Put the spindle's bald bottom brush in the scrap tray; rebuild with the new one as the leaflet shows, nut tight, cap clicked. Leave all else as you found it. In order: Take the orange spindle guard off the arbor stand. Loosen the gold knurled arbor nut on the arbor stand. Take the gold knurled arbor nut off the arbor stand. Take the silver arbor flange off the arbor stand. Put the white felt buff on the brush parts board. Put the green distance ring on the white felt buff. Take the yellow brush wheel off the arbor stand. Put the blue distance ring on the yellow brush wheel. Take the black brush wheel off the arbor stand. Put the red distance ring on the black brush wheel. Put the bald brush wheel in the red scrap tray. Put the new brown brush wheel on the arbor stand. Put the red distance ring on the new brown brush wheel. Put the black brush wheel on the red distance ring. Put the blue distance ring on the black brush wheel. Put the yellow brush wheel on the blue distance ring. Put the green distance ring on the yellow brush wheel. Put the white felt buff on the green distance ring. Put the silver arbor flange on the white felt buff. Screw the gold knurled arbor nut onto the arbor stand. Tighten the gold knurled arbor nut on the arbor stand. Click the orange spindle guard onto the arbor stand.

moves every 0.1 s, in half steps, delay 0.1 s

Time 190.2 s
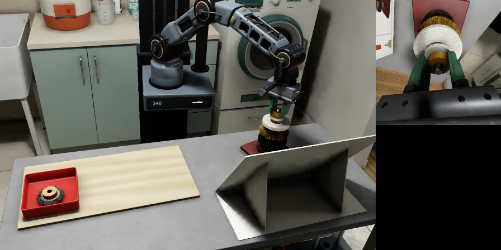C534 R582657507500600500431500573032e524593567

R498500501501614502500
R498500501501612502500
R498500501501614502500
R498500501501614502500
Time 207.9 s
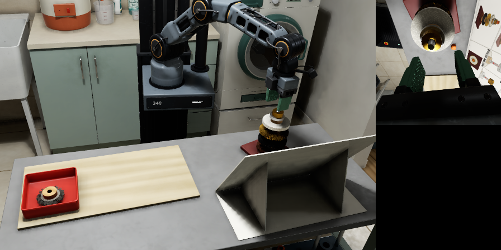C534 R576647501500600500539500408052e521592565

R449572444500528500500
R462592458500526500500
R469602466500526500500
R470602470498526501500
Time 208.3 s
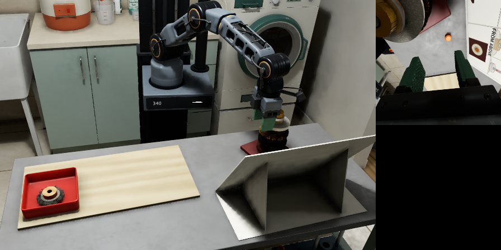C534 R566660489501600500520500402052e519598557

R471604472498524501500
R475602474500522500500
R483592482500516500500
R490574489498508501500
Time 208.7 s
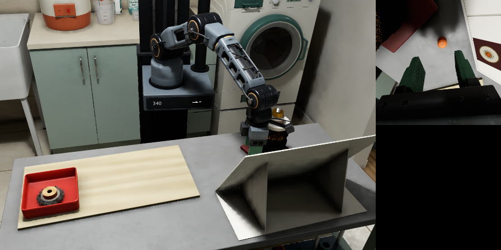C534 R560683482500600500502500400052e518606550

R496544497
hold
hold
hold
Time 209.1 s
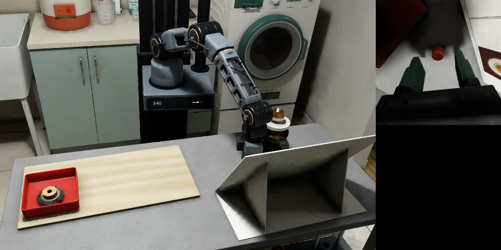C534 R558693481500600500498500400052e519611548

hold
hold
R500514500
R503530501
R503536501
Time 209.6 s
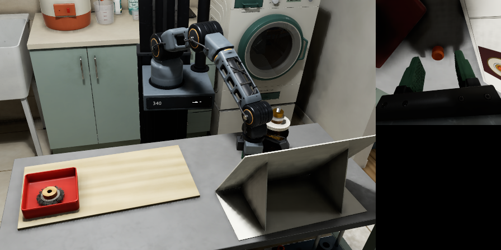C534 R559694481500600500498500400052e519611548

R500530500
R498518501
hold
R500500500
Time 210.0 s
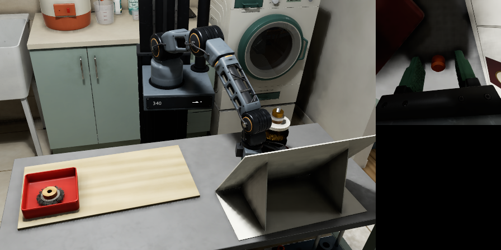C534 R559700481500600500498500400052e520614547

hold
R500500500500502500460
R500500500500502500460
R500500500500500500460
hold
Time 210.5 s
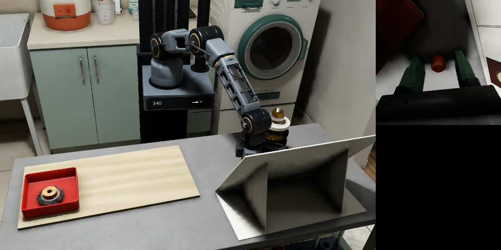C534 R559700481500600500497500400052e520614547

R500500500502500499460
R500500500500500500460
R500500500500500500500
hold
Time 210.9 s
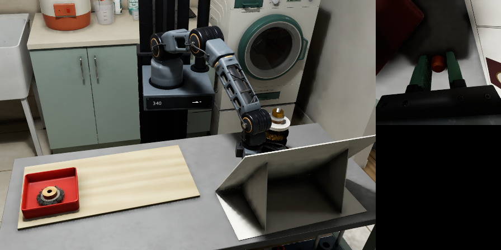C534 R559700481500600500498500400023e520614546

hold
hold
R500496500
R500472500
R502442504
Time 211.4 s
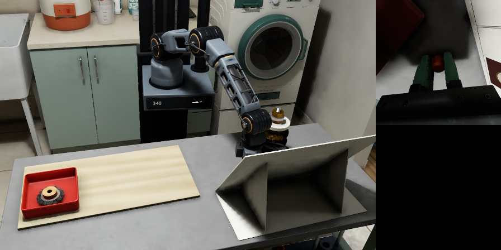C534 R559700481500600500498500400021e520614547

R509418509
R517406516
R522402523
R524404528
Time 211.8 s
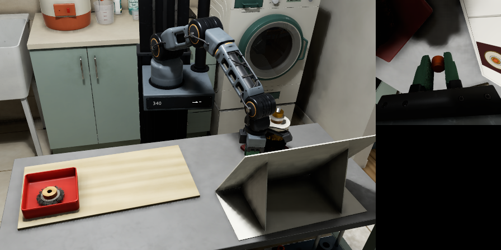C534 R561684483500600500498500400021e519606551

R526404527
R529404528
R531406532
R536414538
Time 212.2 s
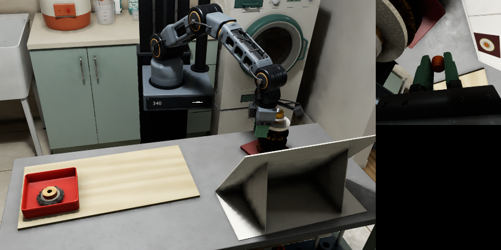C534 R566664489500600500498500400021e519598557

R545432549
R556454562
R555478560
R546496551
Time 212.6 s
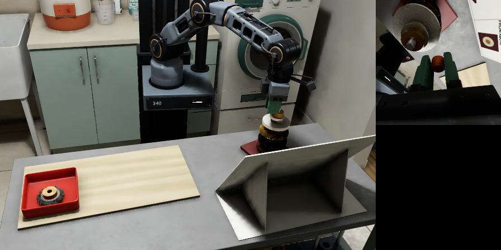C534 R575649500500600500498500400021e521593564

R527504529
hold
hold
hold
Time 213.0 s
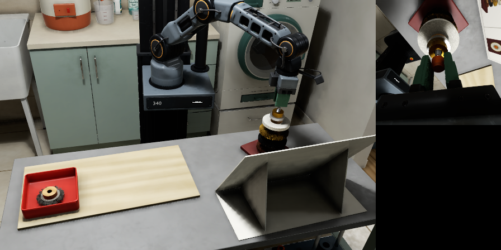C534 R582648507500600500498500400021e524592567

hold
R500506500
R498514501
R498520501
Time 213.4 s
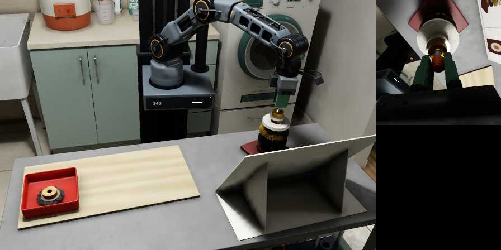C534 R582649507500600500498500400021e524592567

R500520500
R500518500
R500514500
R500512500
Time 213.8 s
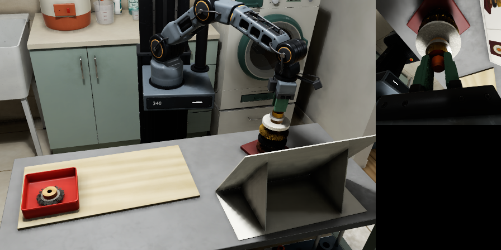C534 R582653507500600500498500400021e524592567

R500516500
R500518500
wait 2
R499510498
R499504498
R499500498
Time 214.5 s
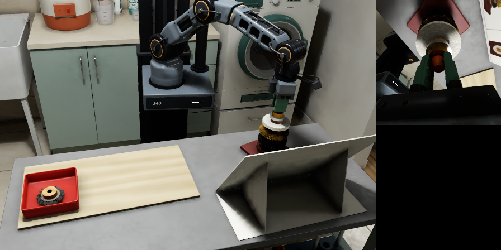C534 R582653507500600500498500400021e524592567

R499494498
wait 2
R499492498500500500540
R500492500500500500540
R500492500500500500540
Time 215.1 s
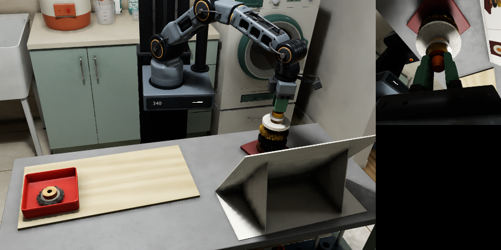C534 R582653507500600500498500400021e524592567

R500494500500500500540
R500502500500500500539
hold
hold
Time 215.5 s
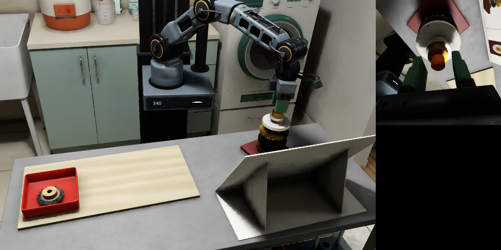C534 R582652507500600500498500400048e524592567

hold
hold
hold
R500494500
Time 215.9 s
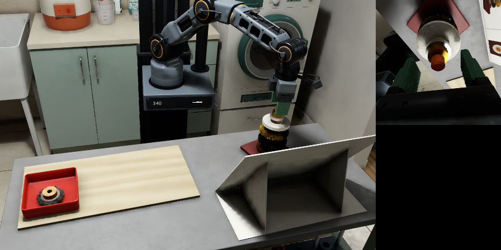C534 R582652507500600500498500400069e524592567

R499472498
R496448502
R485430516
R471426532
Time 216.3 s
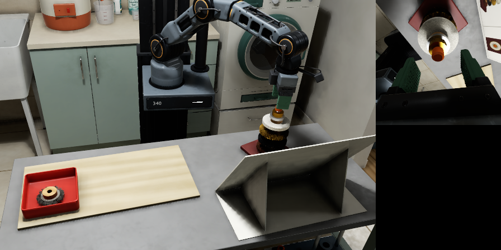C534 R581645507500600500498500400069e523591568

R453442551
R440466561
R444482560
R454488548
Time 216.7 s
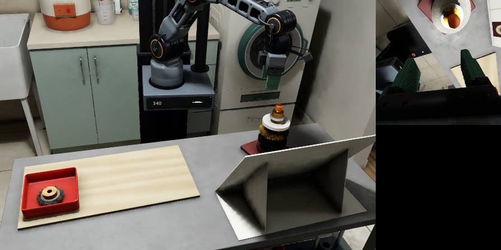C534 R569634519500600499498499400069e511577580

R473494528
hold
hold
hold
